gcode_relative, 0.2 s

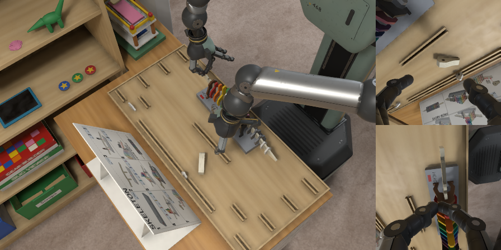R 488 -191 167, 0 18 -98, -100 9 2, 0, tips 0 -8 145, 23 102 130, 0 5 147, -23 101 131. L 618 44 184, 13 -16 -98, 68 73 -3, 73, tips 0 46 145, 23 -103 129, 0 -44 147, -23 -99 133. Base. Camera 971 438 1258, -25 -40 -88, -79 61 -5

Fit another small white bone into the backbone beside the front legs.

T1 G91 G1 X-10.6 Y1.2 Z-12.9 A-0.1 B-0.5 C1.5 S0.0
T1 M100 (thumb) 0.0 -4.1 2.5
T1 M100 (index) 0.0 -5.0 4.0
T1 M100 (middle) 0.0 7.9 4.2
T1 M100 (ring) 0.0 -5.1 5.1
T2 G91 G1 X38.8 Y-5.4 Z-25.0 A-0.7 B-0.4 C14.5 S73.4
